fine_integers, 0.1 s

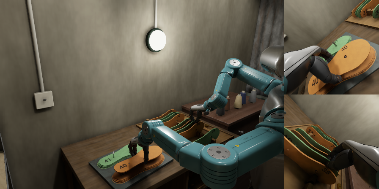R 494 -87 98, 17 -14 -98, 93 -30 21, 3, tips 15 38 125, 24 55 126, 6 56 125. L 569 372 69, 0 -4 -100, -97 24 -1, 61, tips 16 -10 124, 24 -88 125, 6 -84 125. Base. Camera 115 996 614, 55 -78 -30, -81 -58 0
49434,-8716,9786,23712,17148,847,266,1508,3802,12451,2382,5535,12576,613,5602,12510,56913,37245,6913,19204,-24480,509,6089,1567,-973,12433,2354,-8773,12528,649,-8352,12518,0,0,0

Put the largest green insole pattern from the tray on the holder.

49416,-8712,9783,23717,17155,856,0,1505,4018,12439,2369,5084,12555,663,5405,12512,56910,37252,6511,19210,-24474,509,4614,1688,-2647,12253,2297,-7908,12526,637,-7595,12415,-2,-4,2
